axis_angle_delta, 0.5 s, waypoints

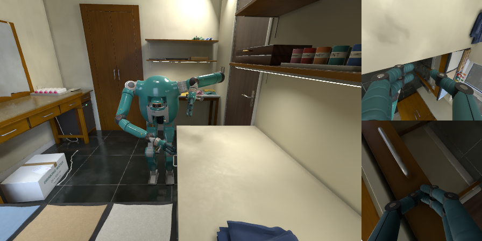R 557 169 719, 42 86 -27, -49 -3 -87, 0, tips 0 -3 145, 12 5 146, -12 5 146. L 512 258 996, 55 -16 -82, 83 0 56, 32, tips 0 25 145, 12 -24 146, -12 -24 147. Base. Camera 1572 162 1347, -93 3 -36, 3 100 1

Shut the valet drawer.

right position: 0.0 0.8 0.0; rotation: 0.81 -0.43 -0.39 0.1; thumb: 0.0 0.1 -0.1; index: 0.0 -0.1 0.0; middle: 0.0 0.0 0.0
left position: 0.0 0.0 0.0; gripper: 3.2; thumb: 0.0 0.0 0.0; index: 0.0 0.0 0.0; middle: 0.0 0.0 0.0
base: 0.0 0.0 0.0
